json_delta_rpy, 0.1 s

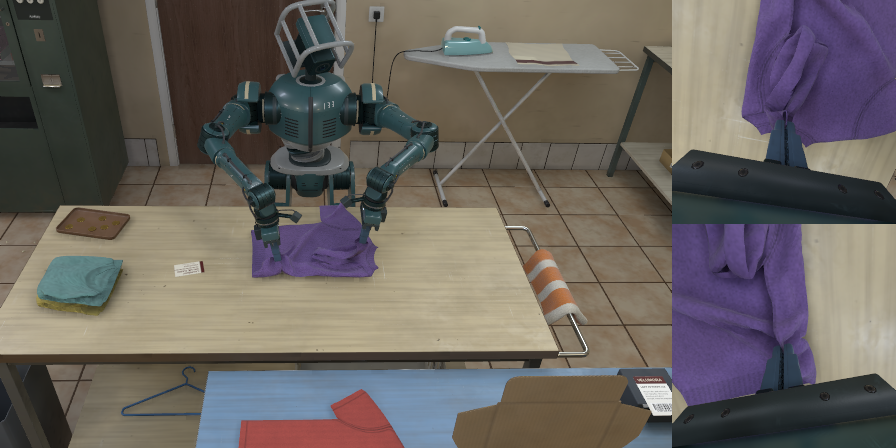R 612 -99 908, 5 18 -98, 99 9 7, 3. L 581 156 950, 0 -17 -99, -100 0 0, 2. Base. Camera 2000 -14 2050, -80 5 -59, 4 100 3

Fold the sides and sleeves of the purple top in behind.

{"right": {"position": {"x": -2.1, "y": -0.2, "z": -4.1}, "rotation": {"roll": -0.2, "pitch": 0.8, "yaw": 0.5}}, "left": {"grip": 0.03}}
